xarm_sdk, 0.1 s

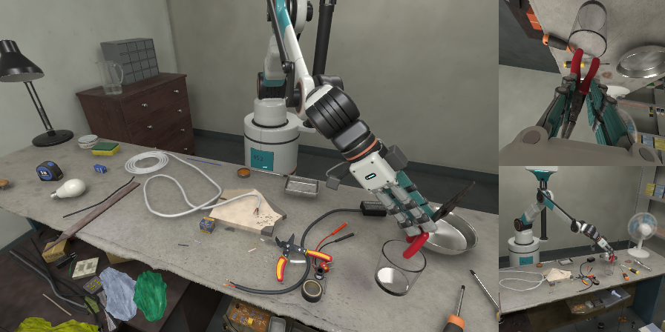R 706 550 189, 5 73 -68, -100 8 1, 26. Camera 1151 417 521, -77 -37 -53, -42 91 -1
arm.set_servo_cartesian([706.0, 549.5, 189.1, 179.3, 46.9, -95.1])
arm.set_gripper_position(184)

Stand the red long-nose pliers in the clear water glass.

arm.set_servo_cartesian([705.8, 551.5, 168.3, 183.9, 45.7, -92.3])
arm.set_gripper_position(3)
